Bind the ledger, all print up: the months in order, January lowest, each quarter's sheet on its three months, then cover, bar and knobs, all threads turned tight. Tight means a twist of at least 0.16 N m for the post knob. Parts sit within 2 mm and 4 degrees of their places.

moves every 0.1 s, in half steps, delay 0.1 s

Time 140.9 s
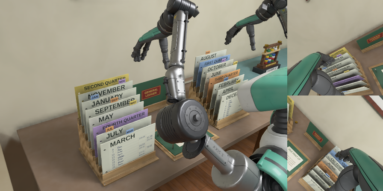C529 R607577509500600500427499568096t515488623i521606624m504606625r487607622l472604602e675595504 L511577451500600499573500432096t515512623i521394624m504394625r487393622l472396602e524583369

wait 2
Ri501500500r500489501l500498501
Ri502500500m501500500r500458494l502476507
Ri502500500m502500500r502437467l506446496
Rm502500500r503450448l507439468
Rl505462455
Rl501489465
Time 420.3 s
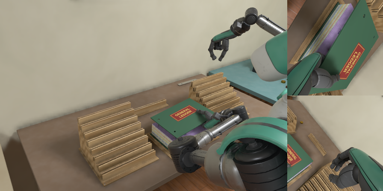C529 R587596519500600500419500558012t515533625i523560625m506561625r490540566l479539560e679586483 L568652491457496590525403507000t515455624i521438624m504445625r488447621l472443610e536633397

L497484501
hold
Lr500499500
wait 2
L501500498501500498500
L501500498502502497500r500501500
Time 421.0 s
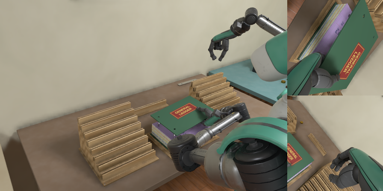C529 R587596519500600500419500558012t515533625i523560625m506561625r490540566l479539560e679586483 L568650491457496590525404507000t515455624i521438624m504445625r488447621l472443610e536632397

L501502498505502496500
L500502500505502496500
L500502500503502495500
L500500500502502497500i499516493r500499500
L501502498502500497500
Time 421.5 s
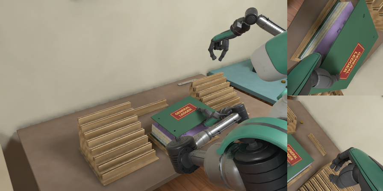C529 R587596519500600500419500558012t515533625i523560625m506561625r490540566l479539560e679586483 L568650491458495590521402504000t515455624i521439624m504445625r488447621l472443610e534633396

L501504498505500496500
L501510498
L501516498r500501500
L500520500
L500520500
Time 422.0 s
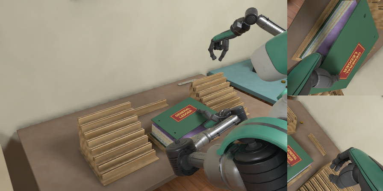C529 R587596519500600500419500558012t515533625i523560625m506561625r490540566l479539560e679586483 L568653491458494590518402502000t515456624i520439624m504444625r488447621l472443610e534634395

L500514500
hold
hold
hold
L509490505
L520482513
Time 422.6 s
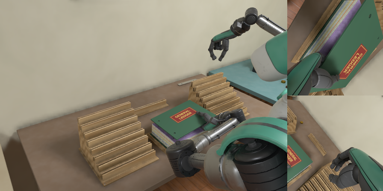C529 R587596519500600500419500558012t515533625i523560625m506561625r490540566l479539560e679586483 L568656491458494590518402502000t514456624i520439623m504444625r488447621l472443610e534635394

L530470519
L530462519500502500500t494476488i500515494r500499500
L520458513
L506462506501502503500
L500474500r500501500
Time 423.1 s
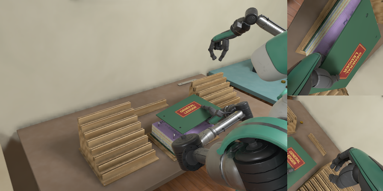C529 R588596519500600500419500558012t515533625i523560625m506561625r490540566l479539560e679586483 L574649495459494591518402502000t514456624i521439623m504444625r488447621l472443610e539632399

hold
L500498500500500500500
Lr500499500
hold
L500498500
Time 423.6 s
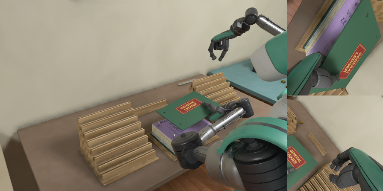C529 R587596519500600500419500558012t515533625i523560625m506561625r490540566l479539560e679586483 L574645496459494591518402501000t514456624i521439623m504444625r488447621l472443610e539631400

L492500493501500498500r500501500
L477506485505502496500
L467514477506502494500
L469518478505500496500r500499500
L479514484504500497500
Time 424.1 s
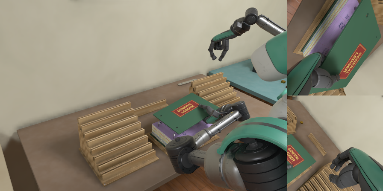C529 R588596519500600500419500558012t515533625i523560625m506561625r490540566l479539560e679586483 L570647493460493591515401499000t514456624i521439623m504444625r488447621l472443610e534632396

hold
L498502499m501513493r500501500
hold
hold
Lr500499500
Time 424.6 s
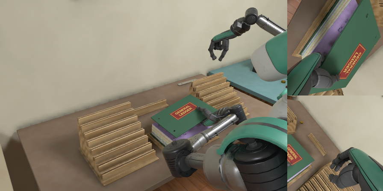C529 R588596519500600500419500558012t515533625i523560625m506561625r490540566l479539560e679586483 L568649491460492591514401497000t514456624i521439624m503445624r488447621l472443610e532634394

hold
L501504498
L501510498r500501500
L500514500499498502500
L500514500
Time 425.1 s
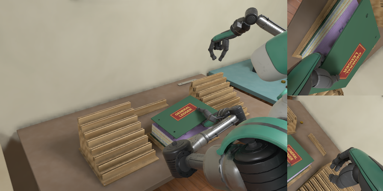C529 R587596519500600500419500558012t515533625i523560625m506561625r490540566l479539560e679586483 L568651491459492591514401497000t514456624i521439623m503445624r488447621l472443610e532634393

L503514499m502513493r500499500
L501514498
L500516500
L498516499r500501500
L500510500
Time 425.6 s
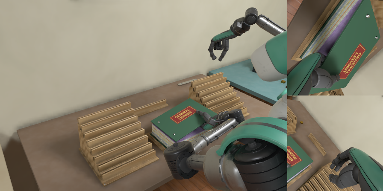C529 R587596519500600500419500558012t515533625i523560625m506561625r490540566l479539560e679586483 L568655491459492591514401498000t514456624i521439623m502445624r488446621l472443610e533635393

hold
Lm503513493r500499500
hold
L499498497502500501500t497482492i499512496m501510495
L497498496508500491500t497493498i500504499m498505498r500501500
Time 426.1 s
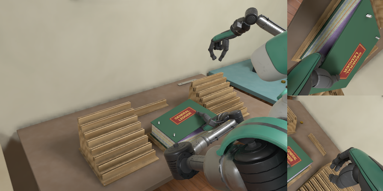C529 R587596519500600500419500558012t515533625i523560625m506561625r490540566l479539560e679586483 L568656491459492591514401497000t515456624i521440623m506444625r487446621l472443610e533636393

L497498496514500478500t499500500i500499500m497500500r500501500l500499500
L499494497519500474500t499501500i501498500m499499500r500499500l500498500
L500492500518500476500t499501499i500498500m499498499r500498500l500497500
L504492505508500486500t499502499i500497500m500498499r500497500l500497500
L511490509496500500500t499507499i500494500m500495499r500492500l500493500
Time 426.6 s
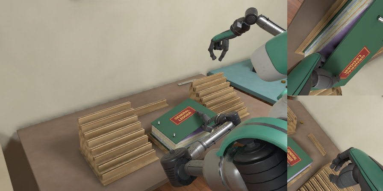C529 R587596518500600500419500558012t515533625i523560625m506561625r490540566l479539560e679586483 L567655491457488589496401485004t515458624i521437624m502442625r487445621l472440610e530638389

L515488513488500509500t500517500i500487501m500490500r500485500l500492500
L520488518487500511500t501517500i500486501m500488500l500488500
L526490524490502510500i500491501m501488500r500491500
L534490526492506507500i500498500m502492500
L543492517496510503500i500502500m503496500
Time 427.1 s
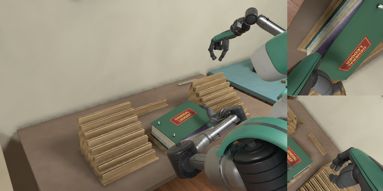C529 R587596519500600500419500558012t515533625i523560625m506561625r490540566l479539560e679586483 L573653495458493591504400494037t515476624i521422625m503426625r487429621l472427610e536636394

L554496503499512497500t500501501m501503501
L561500470497508496500i500502501m500505501
L562500438496506495500
L561502420i500503501e517534478
L557504415i500503500e532554463
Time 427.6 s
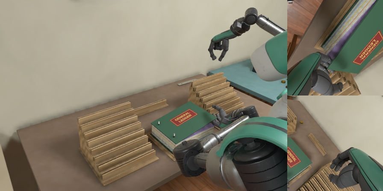C529 R587596519500600500419500558012t515533625i523560625m506561625r490540566l479539560e679586483 L587652489465496594501400496037t515478625i521423626m504428626r487428621l472426610e540636396

L549498429499500502500e539554462
L535492451i500502499e535540471
L518492476e522520485
L505498491i500501500
Li500502500
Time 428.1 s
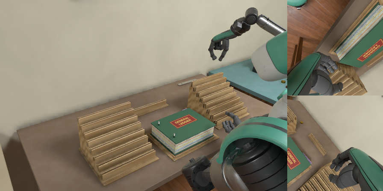C529 R588596518500600500419500558012t515533625i523560625m506561625r490540566l479539560e679586483 L596651476466497594502400497035t515478625i521426625m504428626r487428621l472426610e548647389

Li500503500
hold
R500498500
L500500500
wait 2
L473492515503496486500
L444482530507494474500
L414472539511490467500e430478493
